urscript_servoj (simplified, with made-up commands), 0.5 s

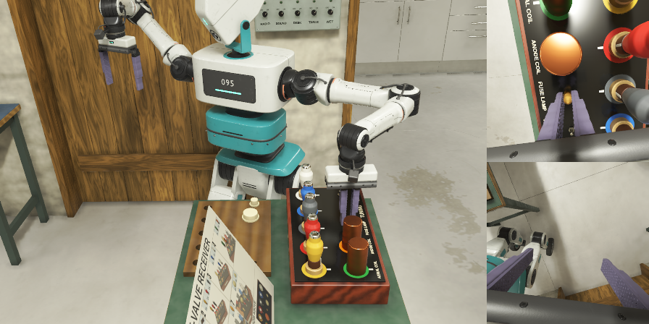R joints 23 127 10 118 -42 102 -151, 254 -359 1145, 0 0 -100, 0 -100 0, 128. L joints 51 92 -49 106 -88 91 -136, 357 499 904, 0 0 -100, 49 -87 0, 15. Torso joints 324. Base. Camera 1426 815 1724, -74 -45 -50, -49 87 -5
right: servoj([0.4099, 2.2093, 0.1798, 2.0618, -0.7307, 1.7758, -2.6391])
right: rq_move(0)
left: servoj([0.8906, 1.6082, -0.8615, 1.8461, -1.5446, 1.5933, -2.3795])
left: rq_move(226)
set_torso([0.324])
set_base([0.000, 0.000, 0.0000])

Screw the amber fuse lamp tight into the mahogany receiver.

left: servoj([0.8772, 1.6100, -0.8503, 1.8478, -1.5427, 1.5890, -2.8759])
left: rq_move(196)
set_base([0.000, 0.000, -0.0001])
